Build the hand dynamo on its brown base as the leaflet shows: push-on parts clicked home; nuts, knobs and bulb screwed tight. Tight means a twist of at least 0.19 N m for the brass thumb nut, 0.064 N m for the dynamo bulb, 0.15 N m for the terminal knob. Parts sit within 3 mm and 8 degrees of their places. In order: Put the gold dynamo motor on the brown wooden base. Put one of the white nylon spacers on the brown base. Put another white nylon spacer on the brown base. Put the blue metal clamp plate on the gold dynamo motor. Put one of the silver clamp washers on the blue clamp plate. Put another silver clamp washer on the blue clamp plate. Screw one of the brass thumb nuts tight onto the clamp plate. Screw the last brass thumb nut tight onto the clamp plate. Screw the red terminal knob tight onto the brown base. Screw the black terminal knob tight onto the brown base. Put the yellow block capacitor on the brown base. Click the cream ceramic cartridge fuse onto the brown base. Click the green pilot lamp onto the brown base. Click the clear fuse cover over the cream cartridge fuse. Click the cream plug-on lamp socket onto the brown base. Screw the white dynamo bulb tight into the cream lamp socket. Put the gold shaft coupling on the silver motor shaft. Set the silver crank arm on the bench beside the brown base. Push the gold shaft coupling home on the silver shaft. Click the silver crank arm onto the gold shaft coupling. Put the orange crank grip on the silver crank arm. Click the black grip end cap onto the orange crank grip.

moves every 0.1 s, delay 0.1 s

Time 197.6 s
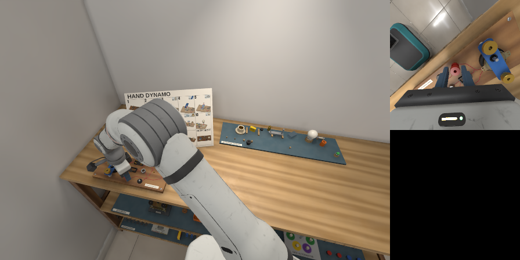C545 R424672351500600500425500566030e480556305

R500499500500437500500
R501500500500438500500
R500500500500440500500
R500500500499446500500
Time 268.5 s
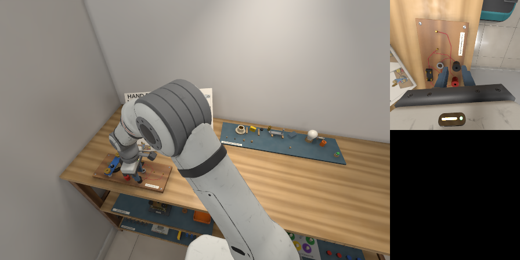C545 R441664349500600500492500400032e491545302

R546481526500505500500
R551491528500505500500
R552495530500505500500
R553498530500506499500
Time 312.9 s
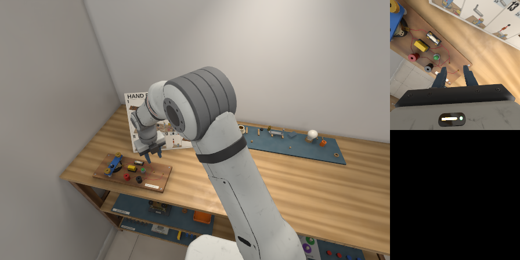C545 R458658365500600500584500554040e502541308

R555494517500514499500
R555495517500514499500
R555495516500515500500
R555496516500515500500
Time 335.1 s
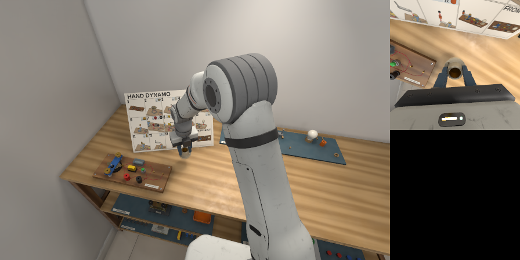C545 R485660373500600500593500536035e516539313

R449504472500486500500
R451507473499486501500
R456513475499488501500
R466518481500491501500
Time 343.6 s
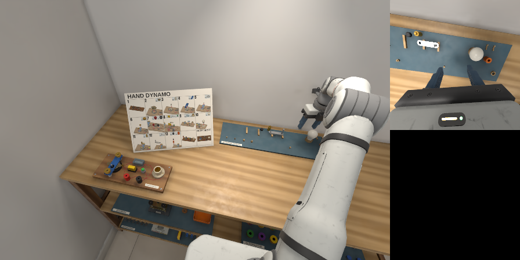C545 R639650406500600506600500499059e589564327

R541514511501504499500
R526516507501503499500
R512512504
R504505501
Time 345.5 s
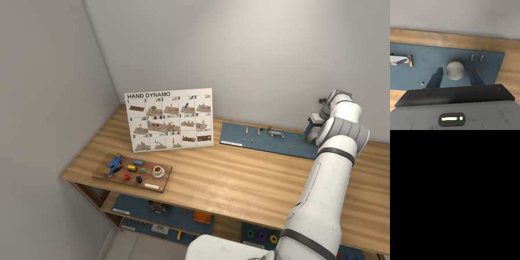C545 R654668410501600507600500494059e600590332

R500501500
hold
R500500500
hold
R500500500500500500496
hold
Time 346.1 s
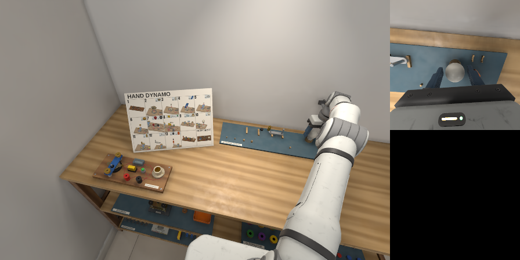C545 R654670410501600507600500494059e600591333

hold
R500499499500500500496
hold
R500499500500500500496
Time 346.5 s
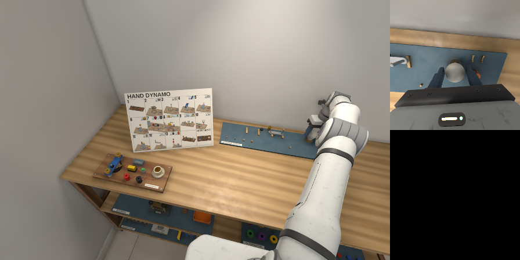C545 R654670410501600507600500494052e600591333

hold
R500500500500500500496
hold
R500500499500500500496
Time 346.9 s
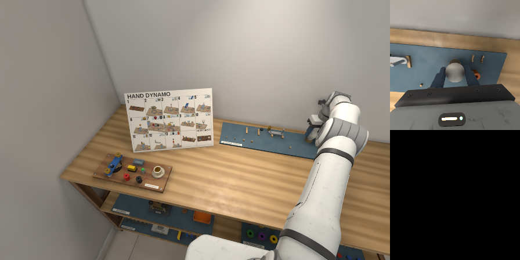C545 R654669410501600507600500494045e600591333

hold
R500500500500500500496
R500496500
R500490500
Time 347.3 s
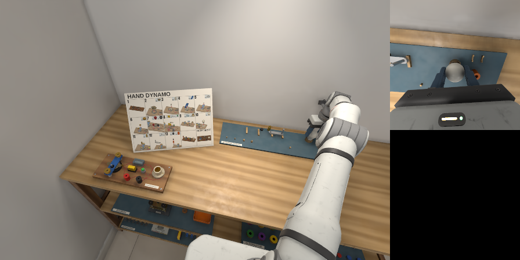C545 R654669410501600507600500494044e600591333

R499482500
R499476499
R491472497500499500500
R477468494500498500500
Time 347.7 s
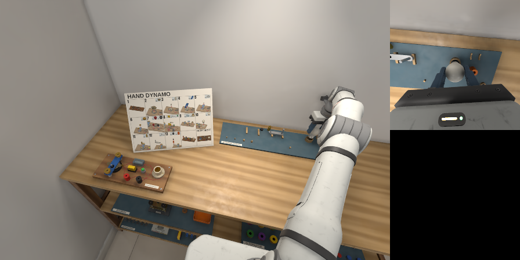C545 R654662410501600507600500494044e600588332

R461469490500496500500
R450476487500495500500
R445486485499494501500
R442492485499494501500
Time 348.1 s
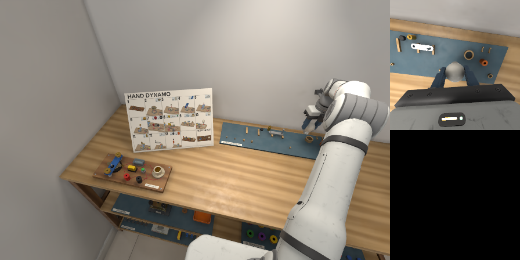C545 R638651406501600507600499500044e591567328

R442494484500494500500
R442495484500494500500
R442496484499494501500
R442498485499494501500
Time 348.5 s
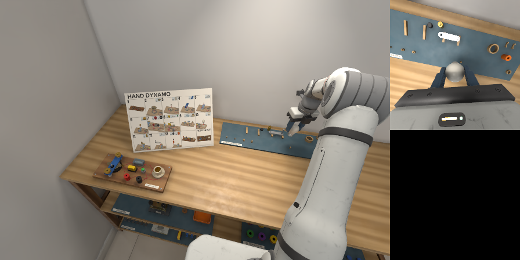C545 R614649399500600507600499508044e579551322

R441498485500494500500
R441497484500494500500
R442497484500494501500
R442498484499494501500
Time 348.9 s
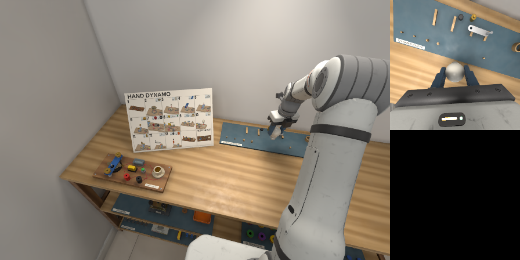C545 R590649393500600507599499517044e566541317

R442499484499494501500
R441499484500494500500
R442499485500494500500
R442499485500494500500
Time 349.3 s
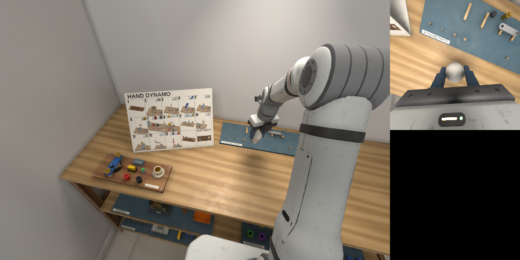C545 R567648387499600507597499525044e555534312

R442499485500494501500
R442499484500494501500
R442499484500494501500
R442499485500494500500
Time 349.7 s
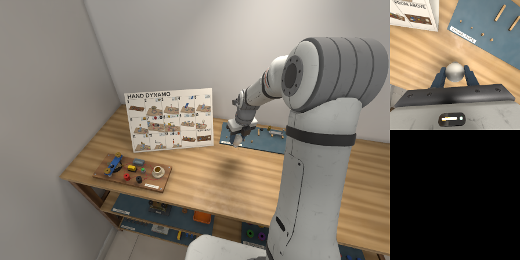C545 R543648381498600506594500533044e545530307

R442500485499494500500
R442500484499494500500
R442500484500494501500
R442500484500494501500
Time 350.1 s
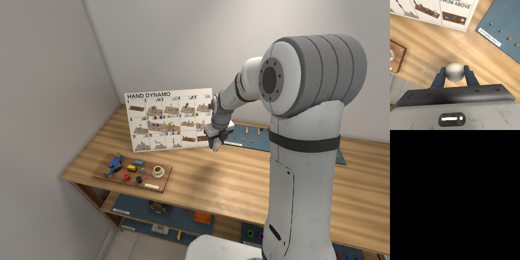C545 R520648374498600506591499541044e535528303

R442500484500495501500
R442501485500495501500
R441501485500494501500
R441502485500494500500
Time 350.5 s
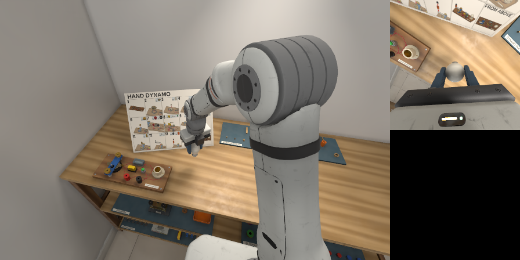C545 R496648368497600506588500548044e525528301

R442503485500494500500
R442504484500494501500
R444507485500494501500
R448512486500495501500
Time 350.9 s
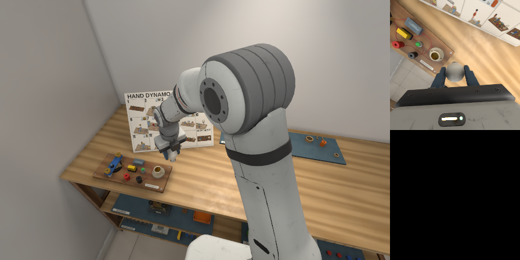C545 R472650362497600506583500555044e514531300

R459517489500496500500
R475518494500497501500
R489514497
R497507499
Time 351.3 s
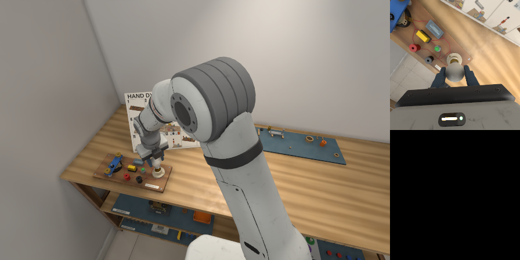C545 R458656358496600506580500559044e505536301

R500502500500500500500
hold
hold
R500499500
hold
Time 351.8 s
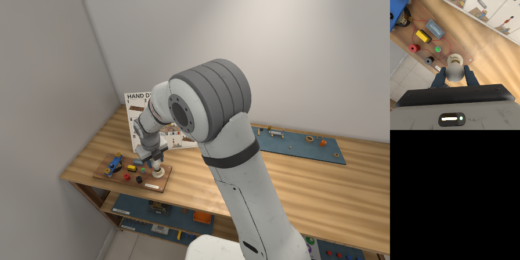C545 R457657358496600505580500559044e503537302

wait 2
R500502500
R500505500
R500506500
R500505500
R500506500
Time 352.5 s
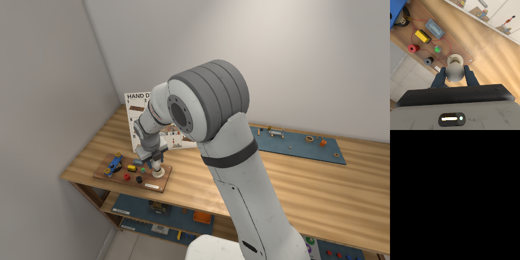C545 R457659358496600505580500559044e503537303

R500508500
R500509500
R500509499
R500506500
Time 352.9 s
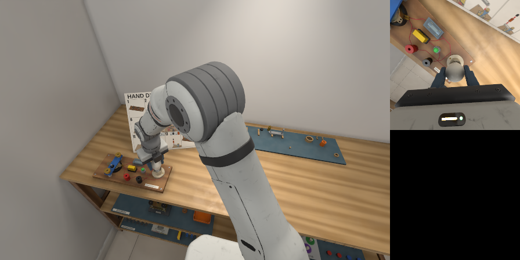C545 R457662358496600505580500559044e502539304

hold
hold
R500501500500500500510
R500501500500500500507
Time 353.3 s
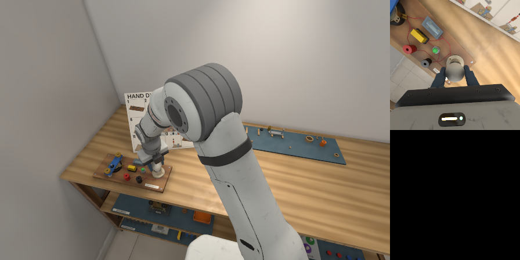C545 R457663358496600506580500559044e501539305

hold
hold
R500499500500494500500
R500499500500484499500
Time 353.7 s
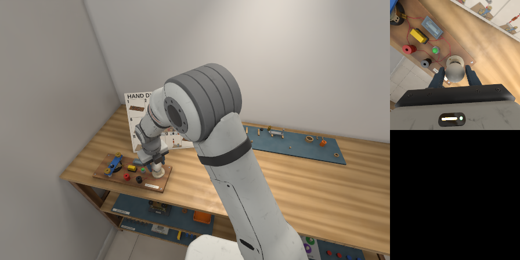C545 R457664358496600505580500560051e501540305

R500499500501475498500
R500500499501470498500
R500500499501467498500
R500500500500466498500
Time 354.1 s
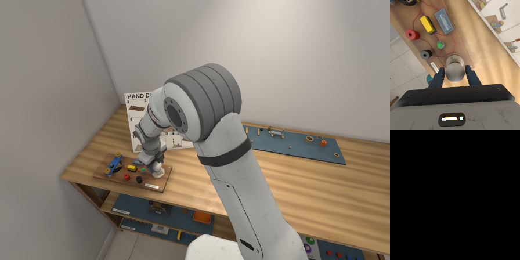C545 R457663358496600505554498584051e501540305

R500500500500466498500
R500500500500467498500
R500499500501467498500
R500499500500467499500
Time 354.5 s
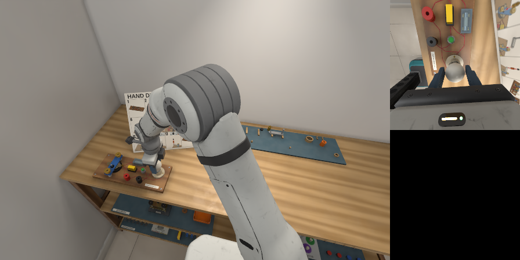C545 R457663358497600504510496599051e501540305

R500499500500466499500
R501500500500466498500
R500500499500467498500
R500500499500467499500
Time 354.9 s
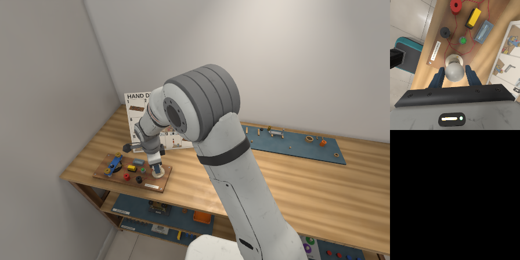C545 R457663358498600503463497593051e501540305

R500499500500467499500
R501499500500466499500
R500500500500466499500
R500500500500466499500
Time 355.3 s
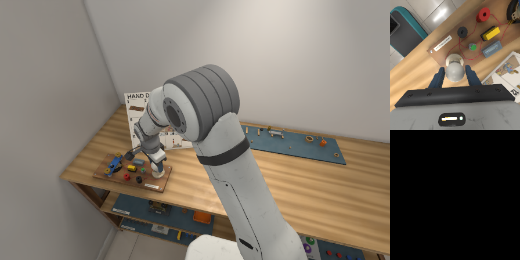C545 R457663358498600502425498566051e501540305

R500500500500467499500
R500500500500467499500
R500500500500467499500
R500499500500466499500
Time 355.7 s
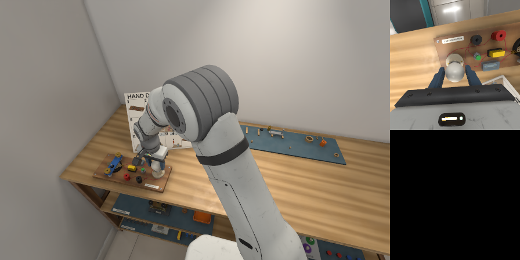C545 R457663358499600501403499525051e500541306

R500499499499466500500
R500500499499467500500
R500500500499469500500
R500500500500471499500
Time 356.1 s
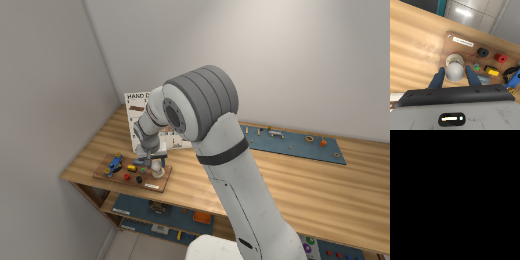C545 R457663358499600500402499479051e500541306

R501500500500479500500
R501500500500489500500
hold
hold
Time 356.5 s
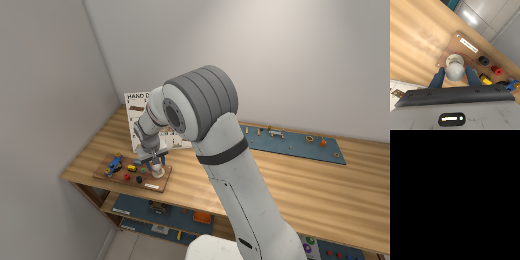C545 R458663358500600500411500455051e500541306

hold
R500500499500501500497
hold
R500500500500500500500
R500500500500500500497
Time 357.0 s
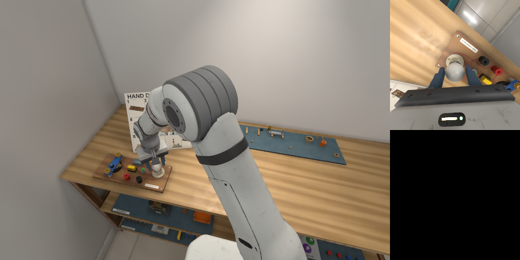C545 R458663358500600500410500456048e500541306

hold
R500500500500500500497
hold
hold
R500500500500506500500
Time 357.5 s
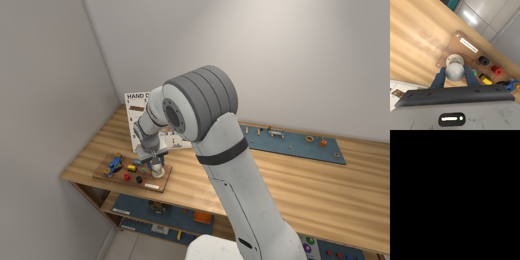C545 R458663358500600500410500455044e500541306

R500500500500518500500
R500500500500534500500
R500500500500549500500
R500500500500558500500
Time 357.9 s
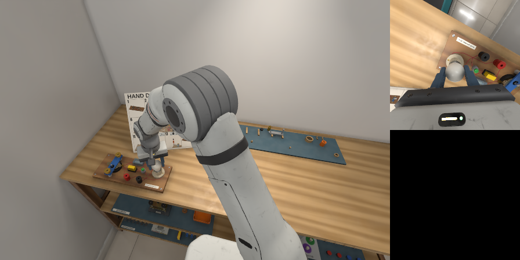C545 R457663358500600500402500478044e500541306

R500500500500561500500
R500500500500562499500
R500500500500562499500
R500500500500563500500
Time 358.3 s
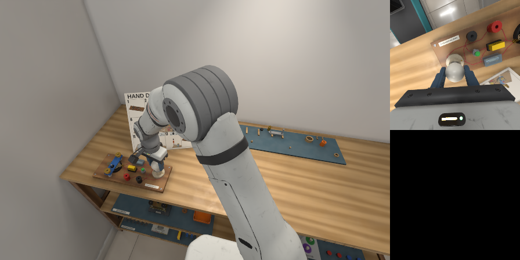C545 R457663358500600500418500557044e500541306

R500500499500563500500
R500500499500562500500
R500500499499562500500
R500500499499562500500
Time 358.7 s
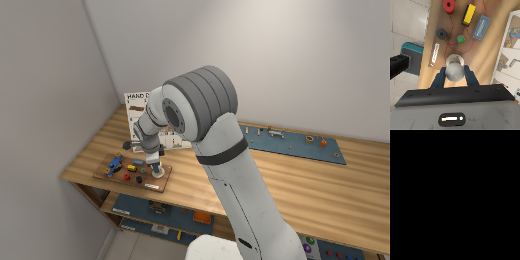C545 R457663358500600501491499600044e500541306

R500500499499563500500
R500500499500562500500
R500500499500562500500
R500500499499562500500
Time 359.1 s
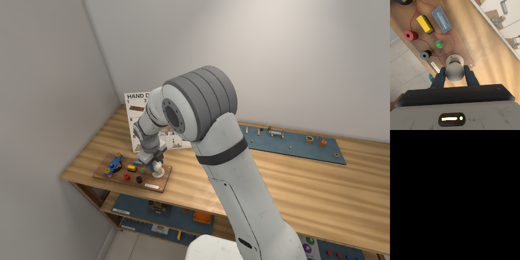C545 R457664358500600501570499571044e500541306

R500500499499562500500
R500500499500562500500
R500500499500563500500
R500500499500563501500
